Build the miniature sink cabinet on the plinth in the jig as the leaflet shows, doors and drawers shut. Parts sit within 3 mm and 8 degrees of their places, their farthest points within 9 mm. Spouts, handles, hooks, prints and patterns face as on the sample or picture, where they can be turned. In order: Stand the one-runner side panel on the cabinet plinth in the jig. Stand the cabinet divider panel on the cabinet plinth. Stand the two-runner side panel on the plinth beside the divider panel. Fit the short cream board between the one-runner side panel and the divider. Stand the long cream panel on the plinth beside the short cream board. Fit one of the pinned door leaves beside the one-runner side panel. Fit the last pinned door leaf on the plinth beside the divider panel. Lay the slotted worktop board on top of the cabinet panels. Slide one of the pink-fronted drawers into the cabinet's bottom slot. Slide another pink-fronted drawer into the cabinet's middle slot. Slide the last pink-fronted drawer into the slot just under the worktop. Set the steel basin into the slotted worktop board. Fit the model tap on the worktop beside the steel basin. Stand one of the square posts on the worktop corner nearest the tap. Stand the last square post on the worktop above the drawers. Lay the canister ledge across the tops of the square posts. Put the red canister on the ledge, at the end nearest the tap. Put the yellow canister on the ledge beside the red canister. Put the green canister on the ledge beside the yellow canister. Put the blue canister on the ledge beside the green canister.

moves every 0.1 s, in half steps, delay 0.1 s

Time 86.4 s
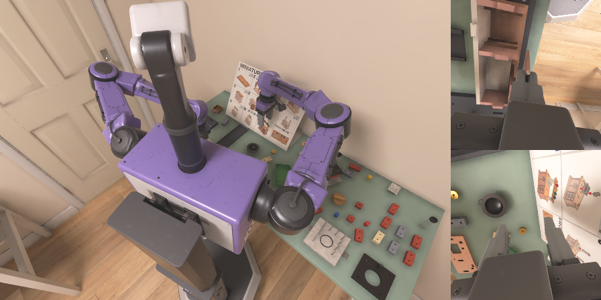C551 R533684437500600500569500573051e568613362 L459695407496600495431493428004e385607418

L508510508510500493500
hold
hold
L500500500
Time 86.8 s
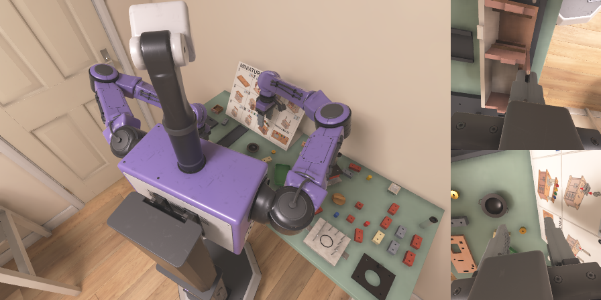C551 R533684437500600500569500573051e568613362 L460697408500600500431500427004e384608418

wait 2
L503500503498496499500
L506502507498492499500
L508502508499490497500
L508504508501490498500
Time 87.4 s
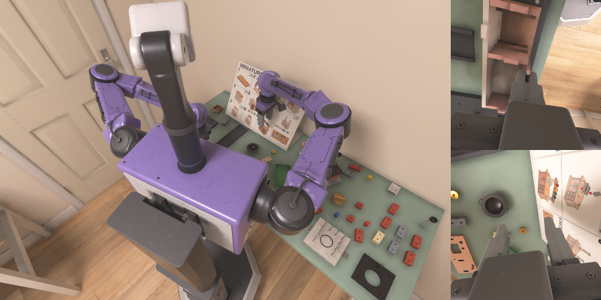C551 R533684437500600500569500573051e568613362 L461697409500600499434500425004e384608418

L505508504
L501512503
L500512500
L500516500
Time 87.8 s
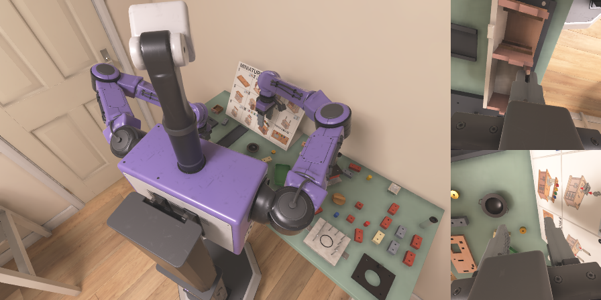C551 R533683437500600500569500573051e568613362 L462698410501600500436501423004e385608419

L500500500
hold
hold
hold
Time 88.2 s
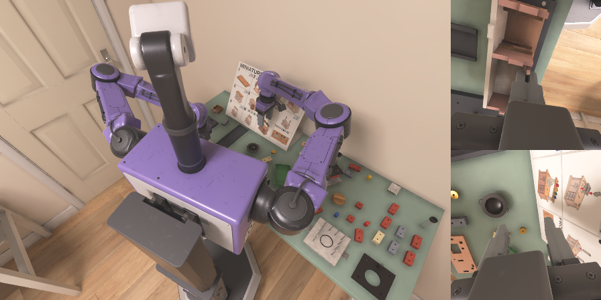C551 R533684437500600500569500573051e568613362 L462698410501600500436500423004e385608419

hold
hold
L500498500
L500494500
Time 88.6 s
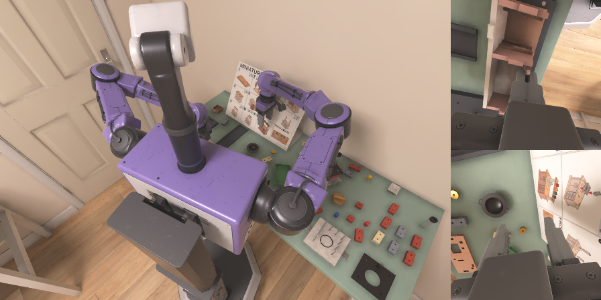C551 R533684437500600500569500573051e568613362 L462698410501600500436501423004e385608419

hold
hold
hold
hold
hold
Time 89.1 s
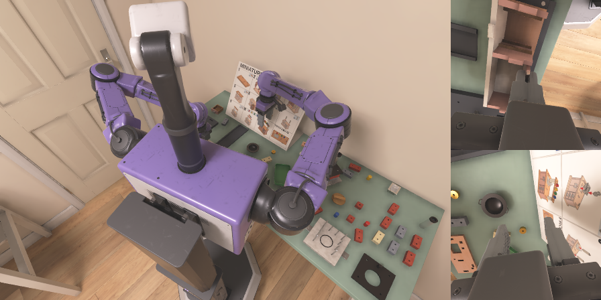C551 R533684437500600500569500573051e568613362 L462697410501600500436500423004e385608419

hold
L501500498500504500500
L501500498499508502500
L501504498499510502500
L500506500
L500508500500504500500
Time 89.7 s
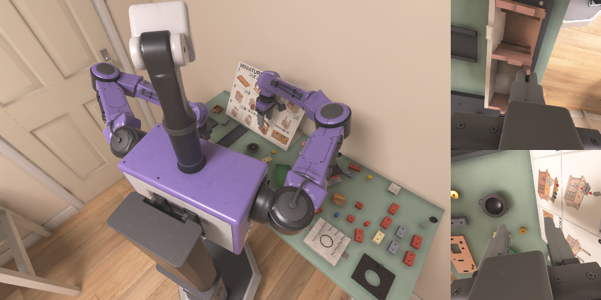C551 R533684437500600500569500573051e568613362 L462697409500600500433500426004e386608419

L500510500
L501510498
L501510498
hold
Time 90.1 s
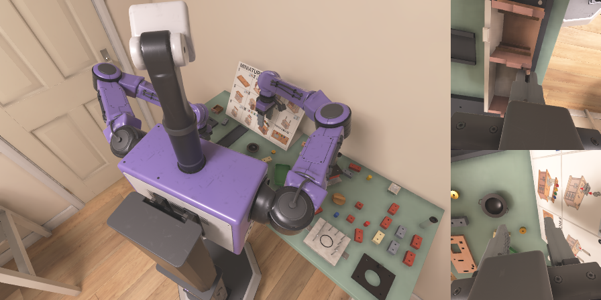C551 R533684437500600500569500573051e568613362 L462699409500600500432500427004e387608420

hold
hold
hold
L500500500498500499510
L500500500498500499509
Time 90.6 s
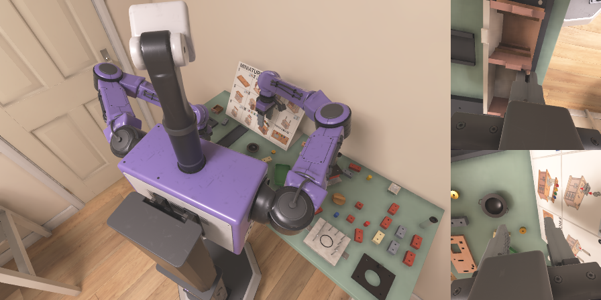C551 R533684437500600500569500573051e568613362 L462700409500600500432500427004e387608420

hold
hold
hold
L500488500
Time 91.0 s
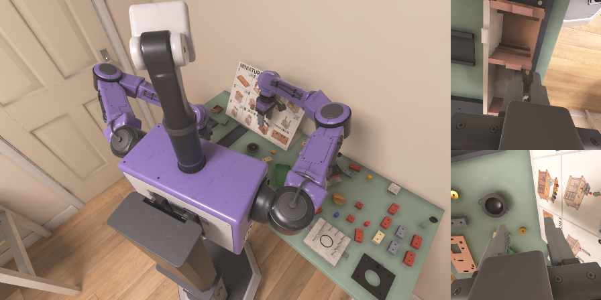C551 R533684437500600500569500573051e568613362 L462700409500600499432499427013e387609420

L501474498
L503450497
L507434494e489476486
L517436486500502500500e505472493
